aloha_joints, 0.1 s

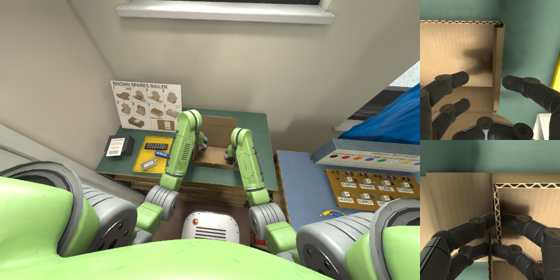R joints -16 -16 46 75 135 123 63, 466 -94 27, 11 -1 -99, 0 100 -1, 0, tips 18 1 144, 18 15 141, -18 7 138, -18 -7 139. L joints -12 -14 50 83 122 143 43, 479 118 107, 14 -1 -99, 3 100 0, 37, tips 18 20 138, 18 -33 147, -18 -33 147, -18 -22 98. Torso joints 695. Base. Head 6 57. Camera 102 7 768, 54 5 -84, 10 -99 0
[-0.214, -0.249, 0.864, 1.456, 2.131, 2.501, 0.759, 0.29, 0.018, 0.020, 0.138, 0.018, -0.033, 0.147, -0.018, -0.033, 0.147, -0.018, -0.022, 0.098, -0.285, -0.282, 0.806, 1.314, 2.356, 2.152, 1.099, 0.00, 0.018, 0.001, 0.144, 0.018, 0.015, 0.141, -0.018, 0.007, 0.138, -0.018, -0.007, 0.139, 0.695, 0.000, 0.000, 0.000, 0.100, 0.998]

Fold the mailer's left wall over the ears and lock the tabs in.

[-0.214, -0.247, 0.893, 1.417, 2.096, 2.544, 0.732, 0.31, 0.018, 0.029, 0.131, 0.018, -0.030, 0.132, -0.018, -0.030, 0.132, -0.018, 0.017, 0.126, -0.284, -0.282, 0.801, 1.312, 2.360, 2.146, 1.100, 0.00, 0.018, 0.003, 0.143, 0.018, 0.011, 0.140, -0.018, 0.004, 0.137, -0.018, -0.004, 0.138, 0.694, 0.000, 0.000, 0.000, 0.099, 0.998]
